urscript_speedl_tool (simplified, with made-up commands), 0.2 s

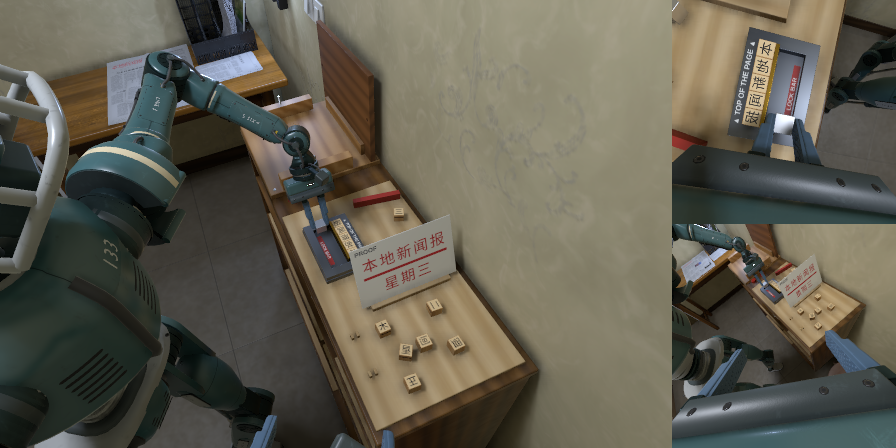R -47 467 128, 3 64 77, 99 10 -12, 110. L -108 782 718, 15 92 -37, -93 1 -37, 25. Base. Camera 1697, -6 74 67, 100 8 0

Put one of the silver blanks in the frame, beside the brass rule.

right: speedl(in_tool([0.000, 0.000, 0.000, 0.00, 0.00, 0.00]), a=5)
right: rq_move(0)
left: speedl(in_tool([-0.027, 0.002, 0.055, 0.01, 0.00, -0.02]), a=5)
left: rq_move(255)
set_base([0.000, 0.000, 0.00])
